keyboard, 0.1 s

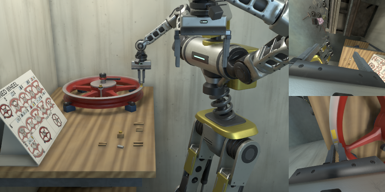R -23 503 1757, 0 100 0, -100 0 2, 11. L 146 184 811, 0 100 0, -100 0 7, 110. Base. Camera 616, 0 32 95, 100 1 0

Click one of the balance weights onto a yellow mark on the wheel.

R> f2 x10
